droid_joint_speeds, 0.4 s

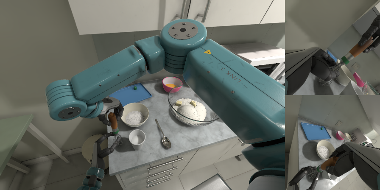R joints 110 0 -106 99 86 -105 151, 413 -24 194, 0 0 -100, 56 -83 0, 21, tips 14 28 124, 21 66 125, 4 63 125. L joints -9 7 -30 102 3 5 86, 409 -16 73, 39 -92 3, -92 -39 -2, 17, tips 15 -29 124, 21 -60 126, 5 -63 125. Torso joints 402. Base. Head -22 41. Camera 117 -31 557, 70 -28 -66, -37 -93 0

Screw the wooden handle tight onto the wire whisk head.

[0.01, -0.29, -0.20, -0.82, 0.83, -0.15, 0.81, 0.93, 0.000, 0.000, 0.000, 0.000, 0.000, 0.000, 0.000, 0.000, 0.000, 0.00, 0.00, 0.00, 0.00, 0.00, 0.00, 0.00, 0.98, 0.000, 0.000, 0.000, 0.000, 0.000, 0.000, 0.000, 0.000, 0.000, 0.001, 0.000, 0.000, 0.000, 0.00, 0.00]
